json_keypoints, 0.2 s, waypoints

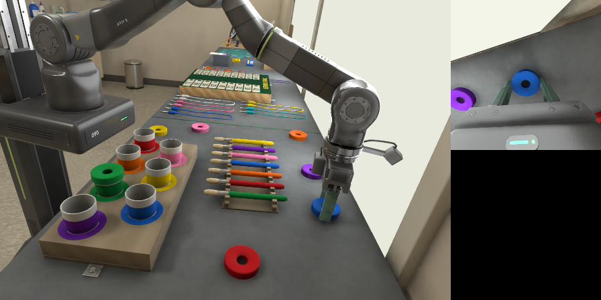R 778 -107 18, 0 0 -100, 0 -100 0, 57. Camera 693 -635 382, -23 86 -46, 95 30 7
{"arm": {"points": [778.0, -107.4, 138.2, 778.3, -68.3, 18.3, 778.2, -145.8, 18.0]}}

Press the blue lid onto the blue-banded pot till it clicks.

{"arm": {"points": [768.3, -110.3, 158.2, 768.8, -78.7, 38.2, 768.6, -141.3, 38.1]}}
